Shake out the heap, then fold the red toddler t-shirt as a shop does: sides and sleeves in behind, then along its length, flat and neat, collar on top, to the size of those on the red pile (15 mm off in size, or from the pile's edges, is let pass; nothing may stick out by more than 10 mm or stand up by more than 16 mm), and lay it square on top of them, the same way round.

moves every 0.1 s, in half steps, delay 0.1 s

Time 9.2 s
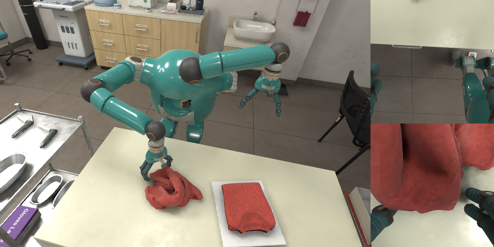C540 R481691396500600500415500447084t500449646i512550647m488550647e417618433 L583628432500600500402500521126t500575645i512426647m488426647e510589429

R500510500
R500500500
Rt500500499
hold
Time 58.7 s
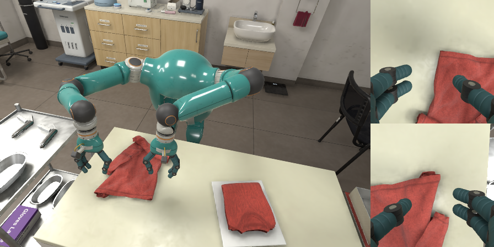C540 R427666376501598482403505523053t500465646i512534647m488534647e388627449 L487662371491598484401490494052t500535645i512466646m488466647e558589414

R501526460499522504500 L484520480500468500500
R502522464499520504500 L484520482501470498500
R500512479501514502500 L489512491501482498500
L498504499500494500500
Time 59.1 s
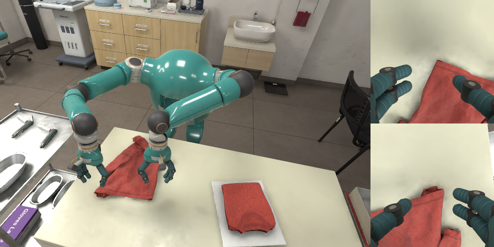C540 R427671368496598483408503538053t500465646i512534647m488534647e395629443 L484666367496599483404492472052t500535645i512466646m488466647e550591412

R500500500
hold
R498500501499500498500 L498500499500498500500
R493494504498506494500 L492502500502486501500
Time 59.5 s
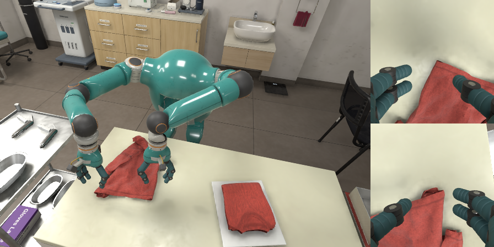C540 R427671367496598483408503539053t500465646i512534647m488534647e396629442 L484666367496598483405491471052t500535645i512466646m488466647e550591412

R486486510497514490500 L485506504506474500500t500499500i500501500m500501500e474500503
R483482513497516488500 L483508505506468500500
R483482513497516488500 L483508505506466500500
R483482513497518488500 L485510504506466500500t500496500i500503500m500503500
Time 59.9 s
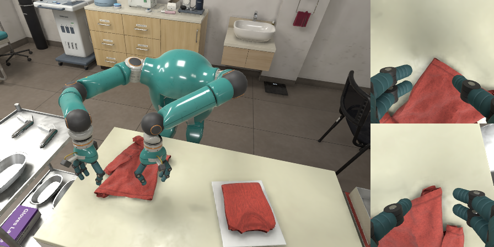C540 R424668369501598481413510548053t500465646i512534647m488534647e392629445 L481667368498599486412492452051t500535645i512467646m488466647e545591413

R485482513497518488500 L486512502505468503500t500499500i500501500m500501500
R483484515497516488500 L486512502505468503500t500496500i500503500m500503500
R483482515497516488500 L487512504506468500500t500499500i500501500m500501500
R483482513497516488500 L488512503506466500500t500501500
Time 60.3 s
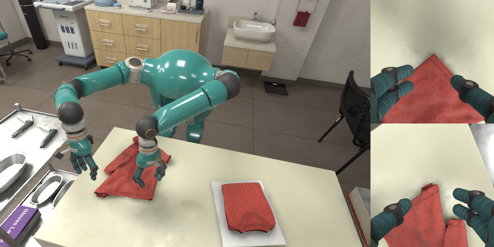C540 R421664372507597478421519558053t500465646i512534647m488534647e386629450 L478669369500600490427493432046t500532645i512469647m488468647e540594412

R485482513497516488500 L490514503507466502500t500501500
R485482513499518488500 L492514502507468502500
R485480513499518488500 L492514500506468500500t500499500m500501500
R483482515497516488500 L494514500506468500500t500496499i500503499m500504499
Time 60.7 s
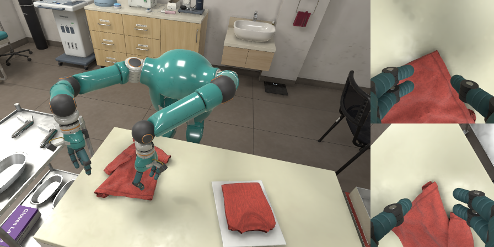C540 R418660375513596475431527568053t500465646i512534647m488534647e382628454 L476672369500600496447496415047t500532645i512469647m488469647e536596412

R483482515496516487500 L496516501504468501500t500499500i500501500m500501500
R483482513499518484500 L498516501504470501500t500497500i500503500m500503500
R485482515501518483500 L498516501504474501500t500501500i500500501m500499500
R485482515505518480500 L500518500502480501500t500501500
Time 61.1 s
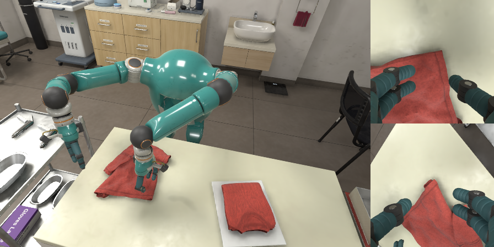C540 R414656378520594471444535575053t500465646i512534647m488534647e377628460 L475676369500600500468500405042t500530645i512471646m488471647e534599412

R486480516506520476500 L500520500500484500500t500501500m500499500
R486480516505520474500 L500520500500486500500e490502501
R487480518505520474500 L500522500500486500500
R487482520507520473500 L500522500500484500500
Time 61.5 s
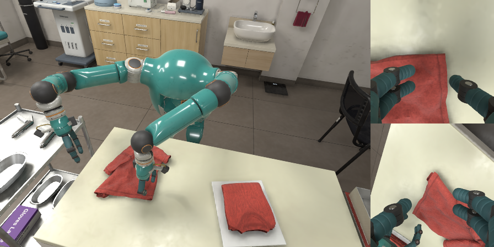C540 R411651382533590470463541584053t500465646i512534647m488534647e374628465 L475680369500600500481500402043t500531645i512470647m488470646e532600411

R487482520507520473500 L500526500500484500500
R487480518507520473500 L498526501500486500500
R488482518506518477500 L500524500500486500500
R493488512504512486500 L500514500
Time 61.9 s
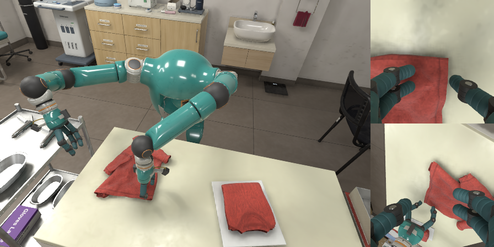C540 R409647386545583469485542590053t500465646i512534647m488534647e370628471 L475686370500600500492500400043t500531645i512470647m488470646e531602411

R499496504
hold
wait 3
L500502500
L500508500
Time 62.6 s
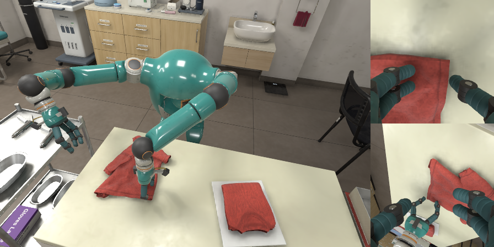C540 R408646387548582468490541591053t500465646i512534647m488534647e369628473 L475687370500600500494500400043t500531645i512470647m488470646e531603411

L500512500
L500512500
L500510500
L500510500
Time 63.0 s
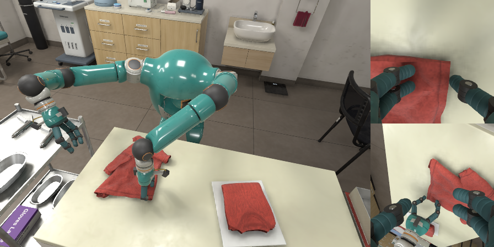C540 R408646387548582468490541591053t500465646i512534647m488534647e369628473 L475689369500600500494500400043t500531645i512470647m488470646e531604410

L500510500
L500510500
L500510500
L500510500
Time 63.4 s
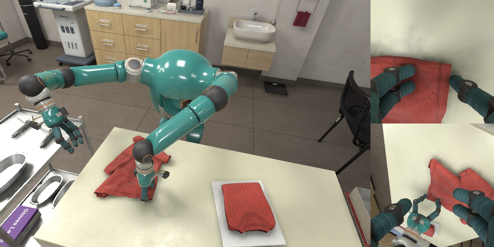C540 R408646387548582468490541591053t500465646i512534647m488534647e369628473 L475691369500600500494500400043t500531645i512470647m488470646e531605410

L500510500
L501514502
L500500500i500501500
hold
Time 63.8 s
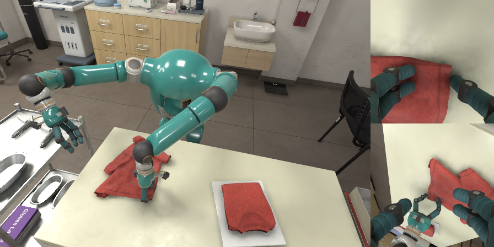C540 R409646387548582468490541591053t500465646i512534647m488534647e369628473 L475692370500600500494500400043t500531645i512471646m488471646e531606410

hold
hold
hold
hold
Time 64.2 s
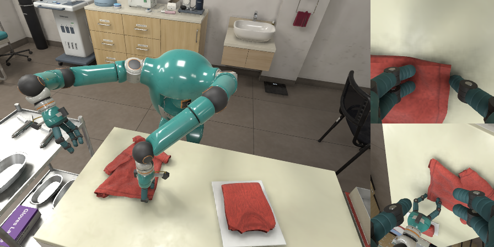C540 R409646387548582468490541591053t500465646i512534647m488534647e369628473 L475692370500600500494500400043t500531645i512471647m488471646e531606410

hold
Lt500496500i500505500m500505500
L500502500
L500504500t500496500i500505500m500505500
L502506499t500496500i500505500m500505500
Lt500496500
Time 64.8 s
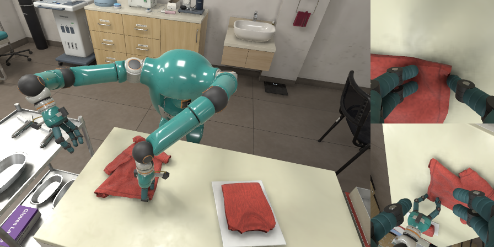C540 R408646387548582468490541591053t500465646i512534647m488534647e369628473 L475692370500600500494500400035t500527645i512475647m488475646e531606410

Lt500493499i500505499m500505499
Lt500483494i500514496m500513496
L499506498t500477490i500519493m500519493
Lt500485494i500513496m500513496
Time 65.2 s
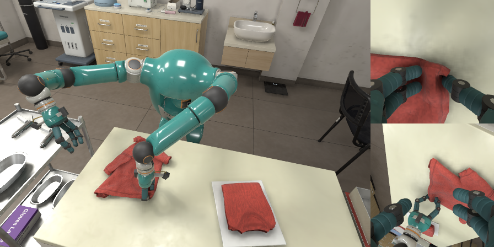C540 R408646387548582468490541591053t500465646i512534647m488534647e369628473 L475692370500600500494500400020t500518644i512481645m488481645e531606410

L500502500t500497500i500504500m500504500
L500504500t500503503i500500502m500499502
L500506500t500504503i500498502m500498502
Lt500504503i500497502m500497502
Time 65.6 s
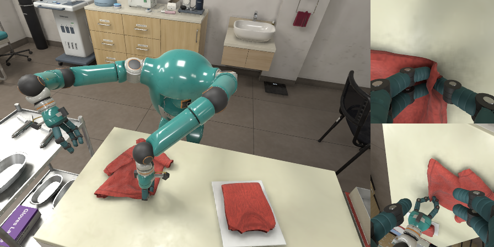C540 R408646387548582468490541591053t500465646i512534647m488534647e369628473 L475693369500600500494500400001t500508641i512491643m488490643e531606410

Lt500504502
Lt500501501i500498502m500498502
Lt500497499i500501501m500501501
Lt500493497i500504499m500504499
Lt500484492i500511496m500511496
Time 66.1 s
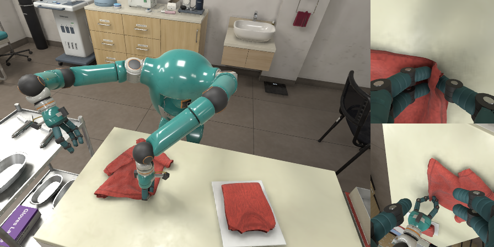C540 R409646387548582468490541591053t500465646i512534647m488534647e369628473 L475693370500600500494500400002t500510643i512491644m488491644e531606410

Lt500479488i500516493m500516493
hold
hold
Lt500481489i500516493m500515493
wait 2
L502466501
